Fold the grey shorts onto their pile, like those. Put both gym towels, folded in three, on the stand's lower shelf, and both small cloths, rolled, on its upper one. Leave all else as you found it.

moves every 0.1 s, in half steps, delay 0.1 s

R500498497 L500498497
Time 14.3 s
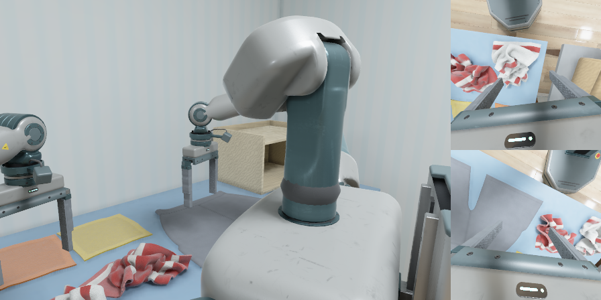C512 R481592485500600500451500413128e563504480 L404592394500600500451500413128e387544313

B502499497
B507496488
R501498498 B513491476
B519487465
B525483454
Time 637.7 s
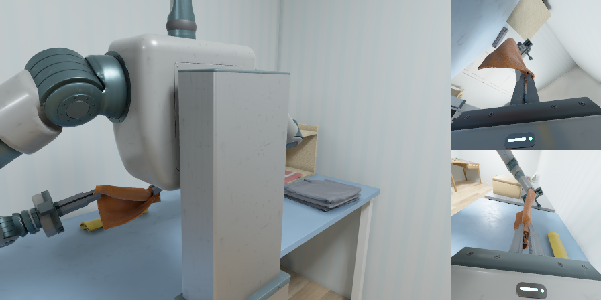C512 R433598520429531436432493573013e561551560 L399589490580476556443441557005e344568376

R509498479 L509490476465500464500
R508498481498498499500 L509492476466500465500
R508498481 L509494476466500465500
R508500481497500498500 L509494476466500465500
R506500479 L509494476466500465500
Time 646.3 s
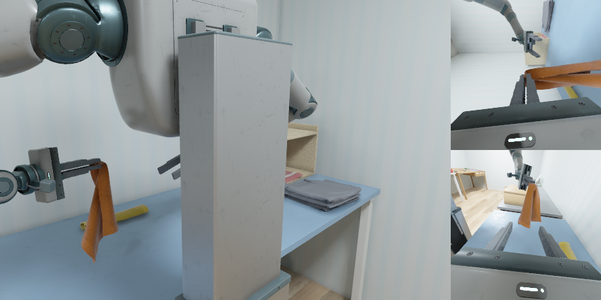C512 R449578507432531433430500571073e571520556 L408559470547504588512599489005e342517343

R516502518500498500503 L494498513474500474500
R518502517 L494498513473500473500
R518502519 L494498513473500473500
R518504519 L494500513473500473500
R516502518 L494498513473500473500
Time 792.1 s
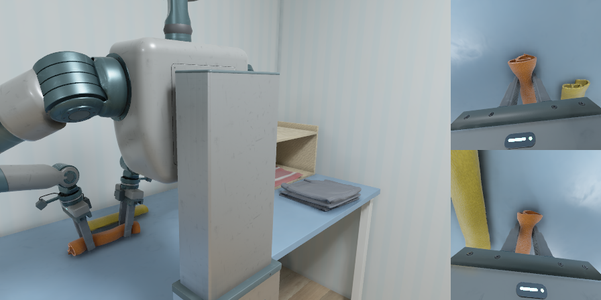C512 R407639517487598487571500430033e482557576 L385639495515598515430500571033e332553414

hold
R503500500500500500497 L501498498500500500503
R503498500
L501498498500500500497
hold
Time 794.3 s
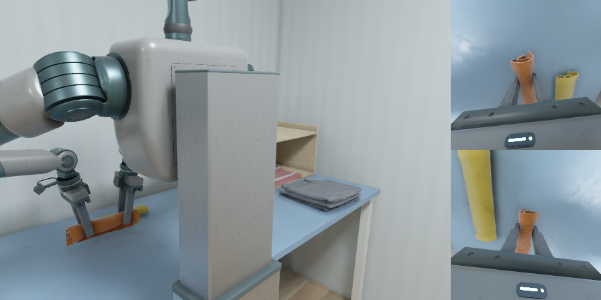C512 R407627518487598487571500430033e481550580 L385626495515598515430501571033e329546415

hold
hold
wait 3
R504478514 L506478512
R506458528 L510458523
R507442539 L513440536
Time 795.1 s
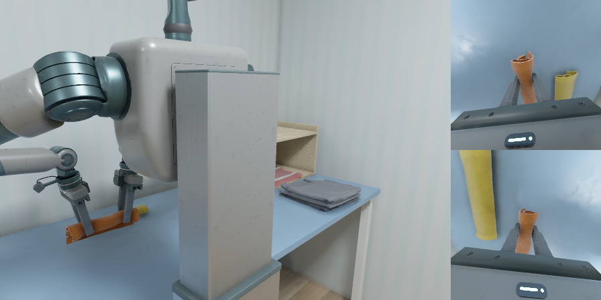C512 R407625518488598487571500430033e480549580 L385625495515598514430501571033e328545415

R509438543 L516438538
R511438544 L515436542
R511438547 L516438541
R508440547 L515440542
R510444549 L517444547
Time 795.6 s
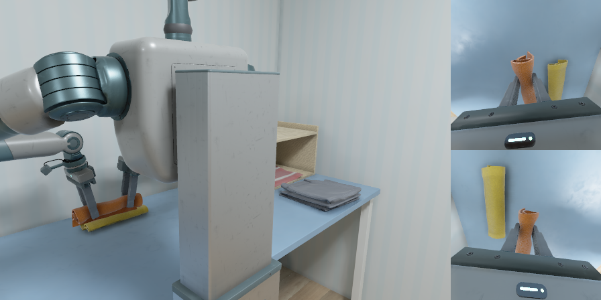C512 R409613527487598487571500430033e485540585 L387613503515598514430501571033e328540424

R510446552500498500500 L517446549500498500500
R512448556500496500500 L518448551502496501500
R512450558500494500500 L517450552502492501500
R511454560501490498500 L517454552500490500500
R511454560501488498500 L519456556500488500500
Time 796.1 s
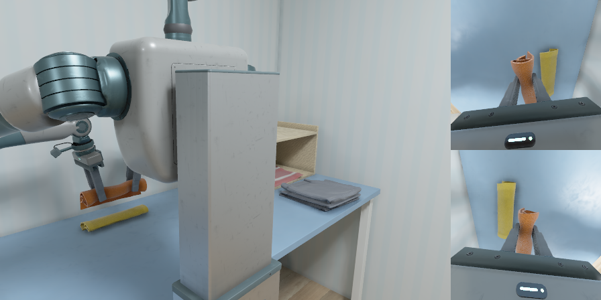C512 R410602538488598487572500431033e492532589 L390602513515598515428500570033e330535435

R511456560500488500500 L518456558500488500500
R513458561500490500500 L518458558500488500500
R513458561500490500500 L519458556500490500500e519472559
R511460563500490500503 L519458556502490501500
R511460563502488501500 L516460557502490501500
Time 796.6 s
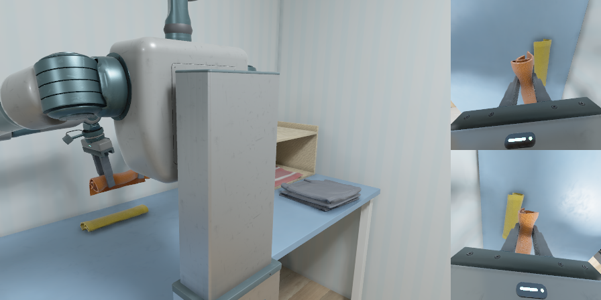C512 R413594551489598486578500437033e499525592 L394593526514598516423501563033e333531447

R513460561500488500500 L518460558502488501500
R511460563502490501497e521466506 L518460558500490500500
R511460563501490498500e516470505 L518460558500490500500
R511460563501490498500e512472504 L518460558500490500500
R511460563500490500500 L519460556501490498500
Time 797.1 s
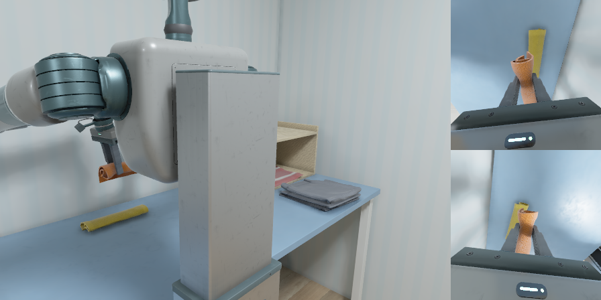C512 R415586565490598485582500443033e505519594 L397585538512598517418500558033e338525459

R509462559502490501500 L517462552503490500500
R509472540 L511472537503492500500
hold
hold
hold
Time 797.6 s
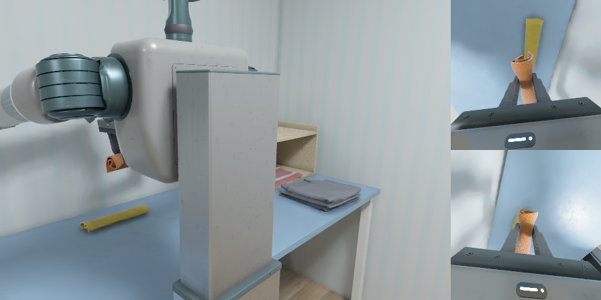C512 R417580576491598485585500448033e508515594 L400579548511598518415500552033e343522467

hold
R500498497
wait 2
R498498496
L499498494
hold
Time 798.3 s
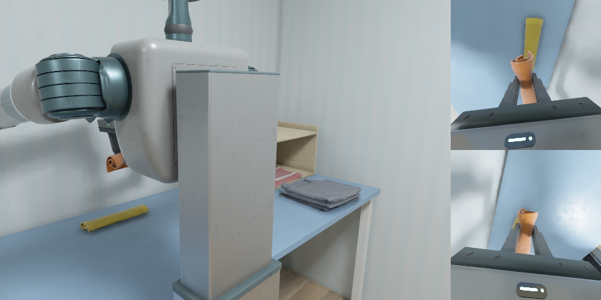C512 R417580576491598485585500448033e508515594 L400579548511598518415500552033e343522467

hold
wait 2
R501494496 L500494497
R501482496e494486501 L500484497e503484502
R500466497e493470499 L500466497e503468502
R500448497e493450499 L500450497e503450502
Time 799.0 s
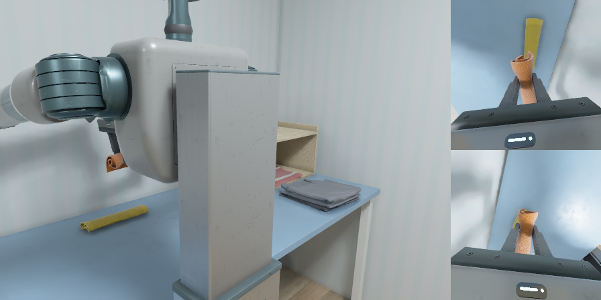C512 R417579575491598485585500448033e508514594 L400579548511598518415500552033e343521467

R501436496e493442499 L501436496e502440504
R501428496e494438501 L501428496e502438504
R501432496e494442501 L501432496e502440504
R500440497e493446499 L500440497e502446504
R500446497e493452499 L500446497e503450502
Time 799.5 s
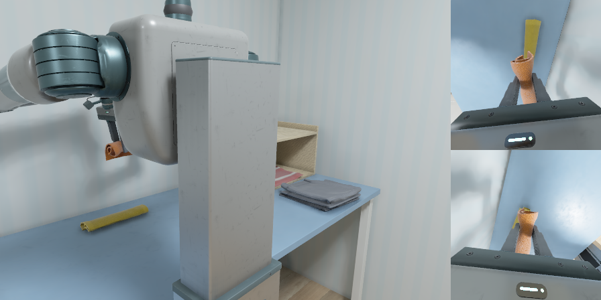C512 R417567575491598485585500448033e508503594 L400566548511598518415500552033e343509467

R500446497e493450499 L500448497e503450502
R500442497e494448501 L501444496e503446502
R500444497e494448501 L501444496e503448502
R501450496e494450501 L501450496e503452502
R501462496e496458499 L500462497e503460502
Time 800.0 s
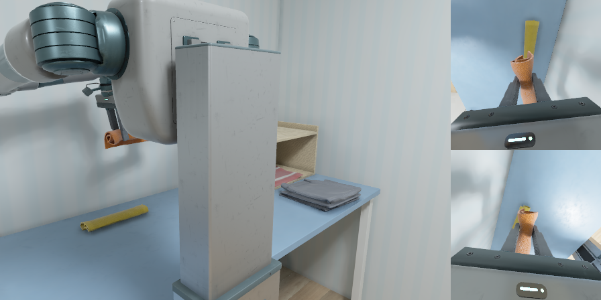C512 R416555576491598485585500448033e507492594 L400555548511598518415500552033e343498467

hold
hold
hold
hold
hold
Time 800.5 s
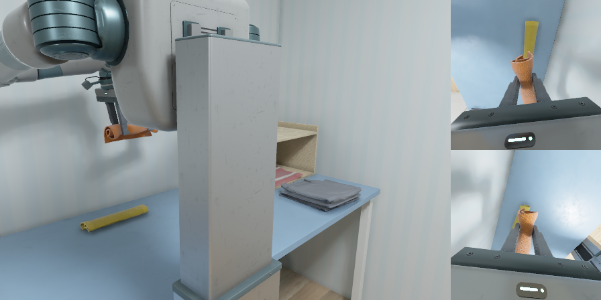C512 R417551575491598485585500448033e508486594 L400551548511598518415500552033e343493467

hold
hold
B500499500
B500498500
R501498498 B500496499
B500494499
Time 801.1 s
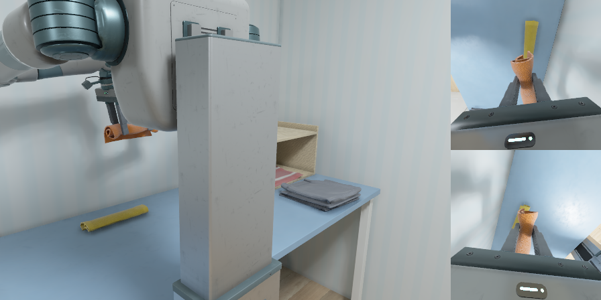C512 R417551576491598485586500448033e508486594 L400551548511598518415500552033e343493467

B501493498
B501492498
B501492498
B500491499
B500490498
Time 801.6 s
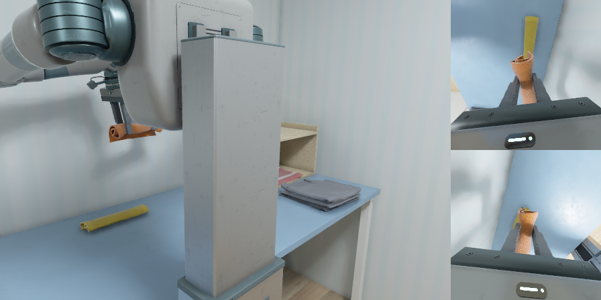C512 R420551579490598485585500448033e511486597 L404551552511598518415500553033e346493471

B501490498
B501490498
L500498497 B501490498
B500490497
B500490498
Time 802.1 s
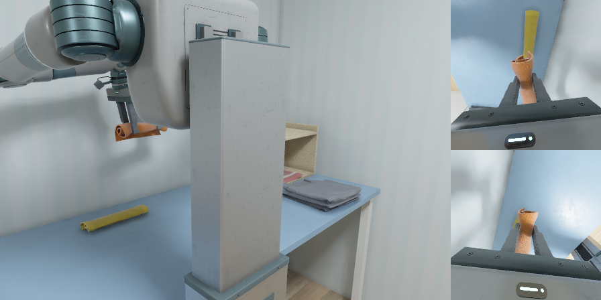C512 R425551584490598485585500447033e516486601 L408551556511598518415500553033e350493476

B500491498
B501492498
B501494498
B501495499
B500496500
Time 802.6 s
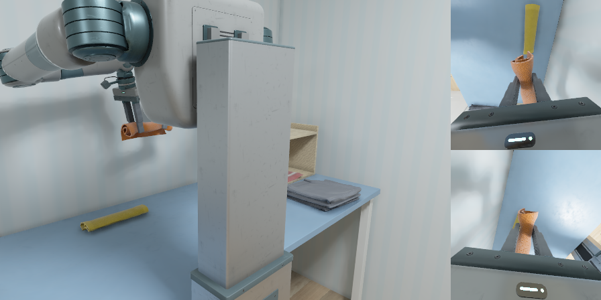C512 R429551588490598485584500446033e520486604 L412551560512598518416500554033e353493481

hold
B500499500
hold
B500498499
B500497499
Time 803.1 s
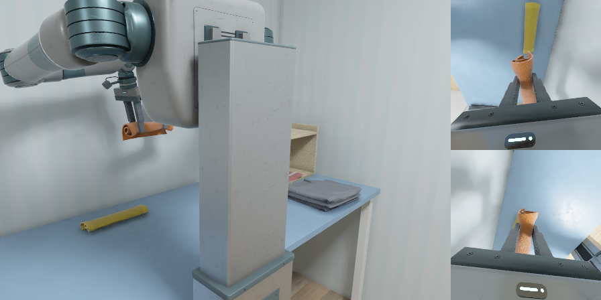C512 R430551588490598485584500446033e521486605 L413551561512598518416500554033e354493481

B500495499
B500494499
B501493499
B501493498
B501492498
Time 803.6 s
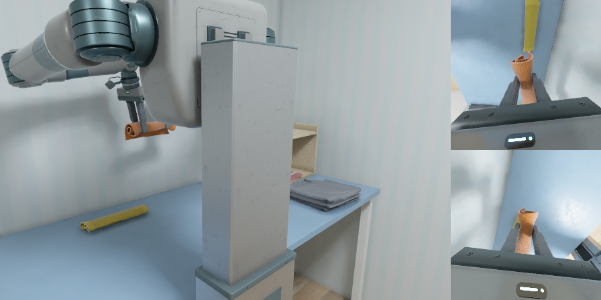C512 R432551591490598485584500446033e524486607 L415551564512598518416500554033e356493484

B500491498
B500490498
B500490498
B501490498
B501489498
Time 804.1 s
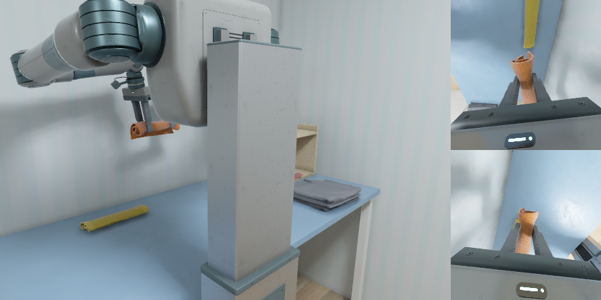C512 R437551595490598485584500445033e529486610 L419551568512598518417500555033e360493489

B501489498
B501490498
B501491498
B500491498
B500491498
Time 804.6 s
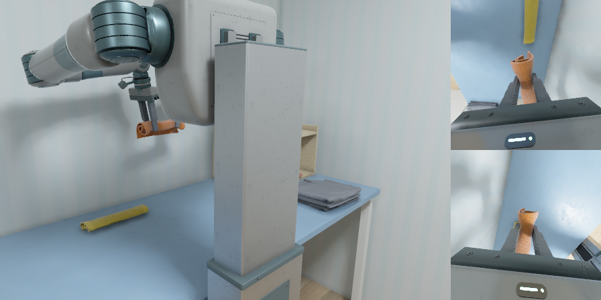C512 R442551599490598485583500445033e533486614 L424551573512598517417500556033e363493494

B500492498
B501493498
B501494499
B501495499
B500496499
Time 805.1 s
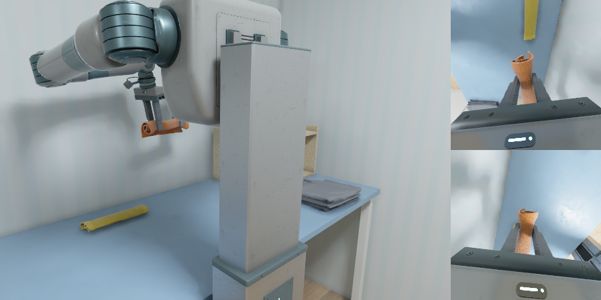C512 R446551603490598485583500444033e537486617 L428551576512598517417500556033e367493498

B500497499
hold
hold
B500499500
B500497500
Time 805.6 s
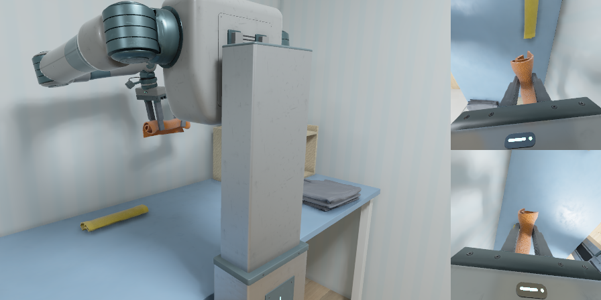C512 R447551604490598486583500444033e538486618 L429551577512598517417500556033e368493499

B500496499
B500495499
B500494499
B501492498
B501491498
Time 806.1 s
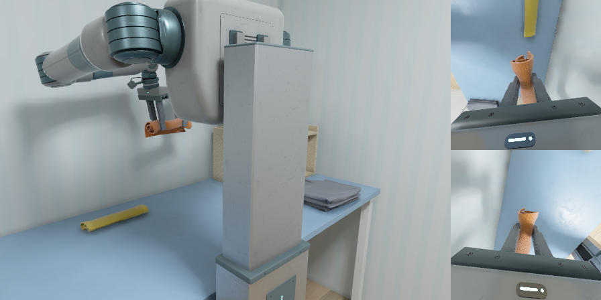C512 R449551605490598486583500444033e541486619 L431551579512598517418500557033e369493501

B501491498
B500491498
B500490498
B501490498
B501490498
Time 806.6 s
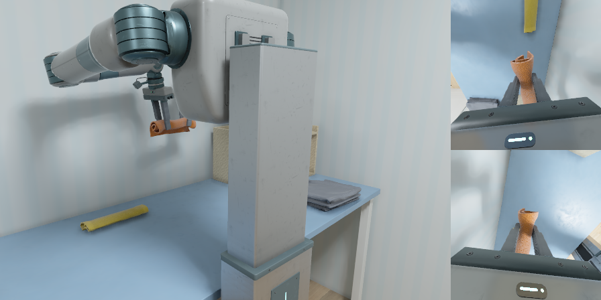C512 R453551610490598486582500443033e545486623 L435551583512598517418500557033e373493506

B501489498
B500489498
B501490498
B501491498
B501491498
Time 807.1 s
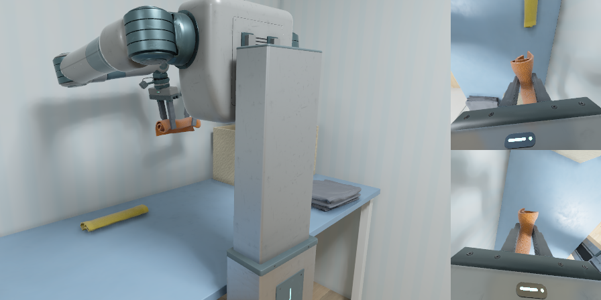C512 R458551614490598486582500442033e550486626 L440551588512598517418500558033e377493511

B500492498
B500493498
B500494498
B500494499
B500496499
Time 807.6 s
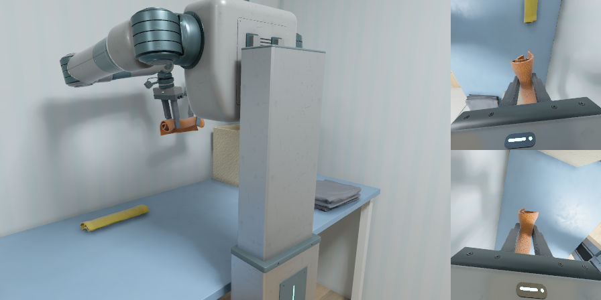C512 R462551617490598486581500442033e555486629 L444551591513598517419500559033e381493515

B501497500
hold
hold
B500499499
B500497499
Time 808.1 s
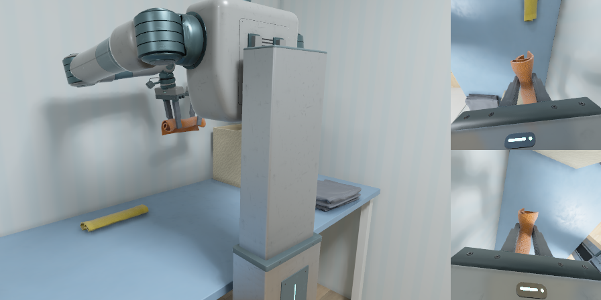C512 R463551619489598486581500442033e555486630 L445551592513598517419500559033e382493516

B500496499
B500494499
B500493498
B500492498
B501491498
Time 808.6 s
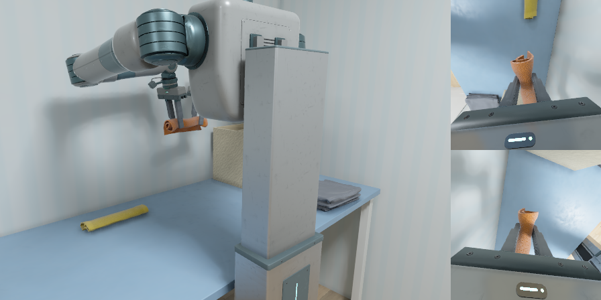C512 R466551620489598486581500441033e558486632 L447551594513598517419500559033e384493518

B501490498
B501490498
B500490498
B501490498
B501490498
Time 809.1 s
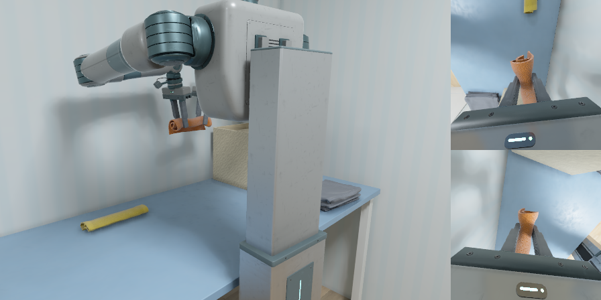C512 R471551625489598486581500441033e563486635 L452551599513598517420500560033e388493523

B501490498
B500490498
B500492498
B500493499
B501494499
